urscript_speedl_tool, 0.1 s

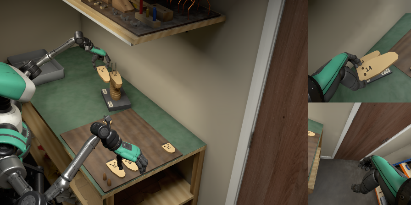R -57 970 995, 1 100 1, 100 -1 5, 61, tips 15 9 124, 21 85 126, 4 85 125, -12 86 122, -28 88 109. L -274 985 1821, 2 100 1, -92 3 -39, 48, tips 15 -14 124, 24 -77 125, 6 -76 125, -10 -43 56, -22 -42 51. Base. Camera 1248, 2 56 83, 100 -3 0

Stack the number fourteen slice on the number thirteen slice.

speedl(in_tool([0.000, 0.000, 0.000, 0.00, 0.00, 0.00]), a=5) # right
rq_move(90) # right
set_thumb([0.000, 0.000, 0.000]) # right
set_index([0.000, 0.000, 0.000]) # right
set_middle([0.000, 0.000, 0.000]) # right
set_ring([0.000, 0.000, 0.000]) # right
set_little([0.000, 0.000, 0.000]) # right
speedl(in_tool([-0.170, -0.045, -0.080, -0.03, 0.03, 0.11]), a=5) # left
rq_move(168) # left
set_thumb([0.000, 0.000, 0.000]) # left
set_index([0.000, 0.000, 0.000]) # left
set_middle([0.000, 0.000, 0.000]) # left
set_ring([0.000, 0.000, 0.000]) # left
set_little([0.000, 0.000, 0.000]) # left
set_base([0.000, 0.000, 0.00])
